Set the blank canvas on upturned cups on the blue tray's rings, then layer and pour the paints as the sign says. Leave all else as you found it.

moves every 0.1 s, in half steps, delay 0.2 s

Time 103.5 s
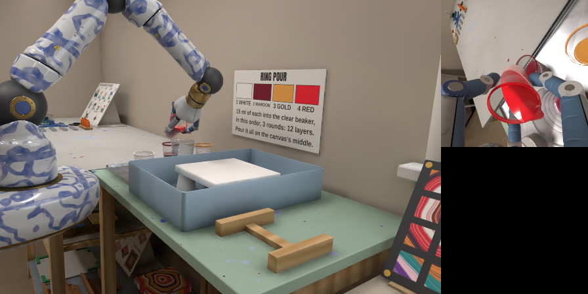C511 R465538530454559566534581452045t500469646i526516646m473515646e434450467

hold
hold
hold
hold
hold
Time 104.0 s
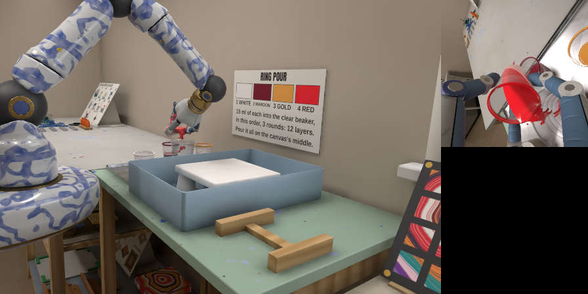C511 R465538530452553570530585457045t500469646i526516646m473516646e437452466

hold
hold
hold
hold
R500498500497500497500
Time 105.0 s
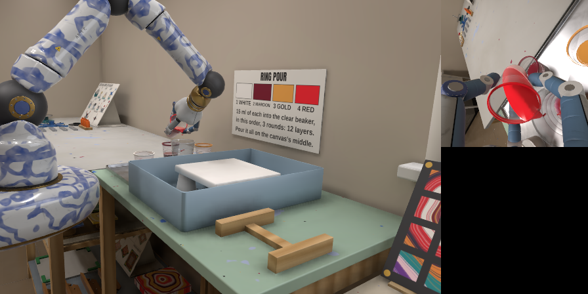C511 R465538530454559567533581452045t500469646i526516646m473516646e434450467

R475498495466500478500
R459502490468500476500
R449504484469500478500
R441508483468500479500
R438508481466500478500
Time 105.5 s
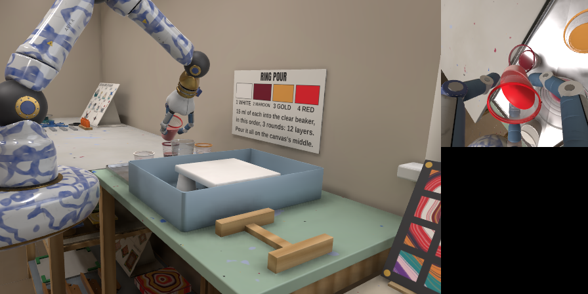C511 R460539529467582548547558433045t500469646i526516646m473516646e421443466

R438508481466500478500
R438508481466500478500
R440510482468500479500
R441512483468500479500
R446520484470500480500
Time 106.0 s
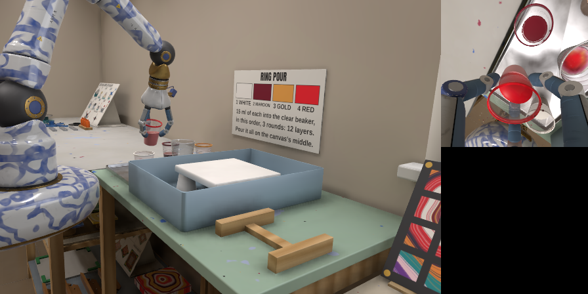C511 R445541524485596522555526421045t500469646i526516646m473515646e405437462

R460544489477500484500
R477566494486500491500
R490568497
R497556497
R500540497
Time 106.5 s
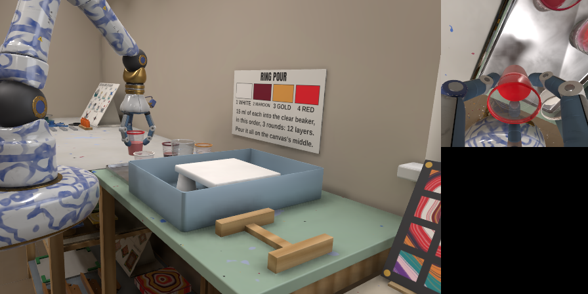C511 R433551520500600501557500418045t500469646i526515646m473515646e399438466

R500528500i488493496
R500514500t500503499i494496498m505497498
Rt500492500i506503500m494503500
Rt500485500i514507500m487508500
R500500500t500485500i515508500m486509500
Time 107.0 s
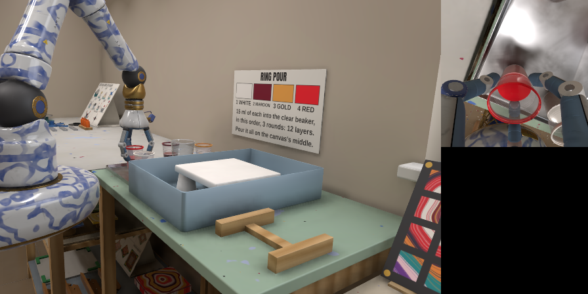C511 R433561520500600500557500418046t500469646i526516646m473515646e400441472

Rt500491500i510506500m490506500
Rm496502500
Ri501501500
hold
hold
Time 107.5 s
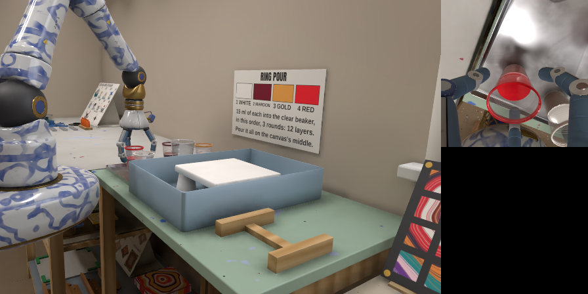C511 R433561520500600500557500418078t500453646i540523647m460524646e401441472

R500488500
R500472500
R501448498
R502432494498498499500
R515442476500488500500
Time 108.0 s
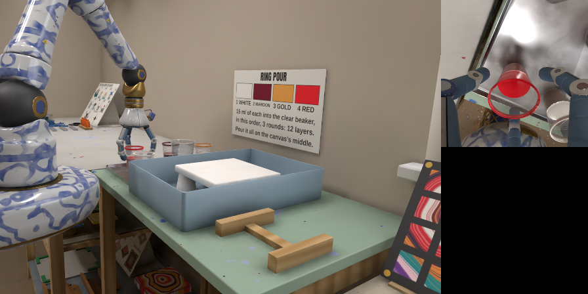C511 R433558520500600500557500418078t500453646i541523647m459523646e400440470

R527466455500478500500
R535490438500468500500
R537502432500464500500
R536508434499466502500
R532508441497472500500
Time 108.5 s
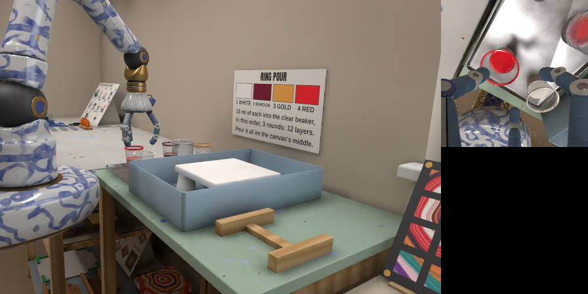C511 R438547512500600501568500427078t500453646i541523647m459523646e399435458

R524506458498480499500
R516502474500486500500
R507500488
hold
R500500500
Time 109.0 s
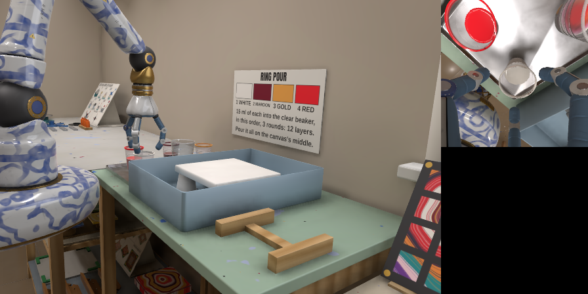C511 R445549498500600500583500445078t500453646i541523647m459523646e401434453

hold
R500502500
R500510500
R501522498
R503542500
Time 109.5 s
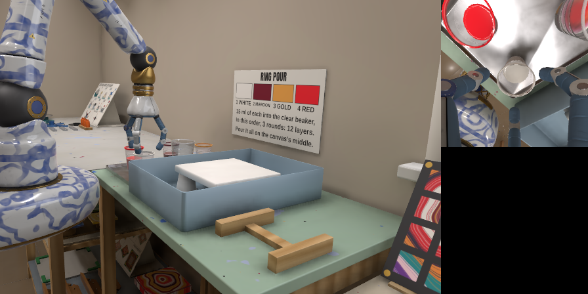C511 R445549498500600500584500445078t500453646i541523647m459523646e401434453

R503554500t500503500i498499500m502499500
R503548500t500505500i496498500m504498500
R501532498
R500514500t500505500i496497500m504498500
R500504500t500502500m503498500
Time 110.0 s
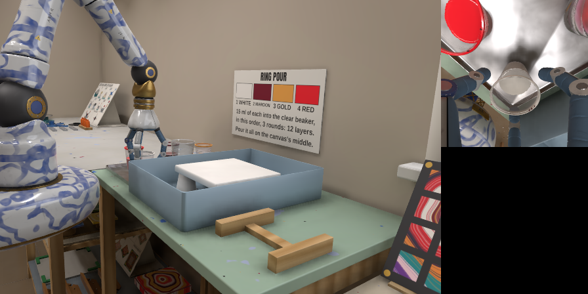C511 R446559498500600500584500445074t500455646i539523647m461523646e405437461

Rt500506499i492496499m508496499
Rt500504500i496498500m503498500
Rt500504500i496498500m504498500
Rt500504501i496498501m503498501
Rt500504500i496498500
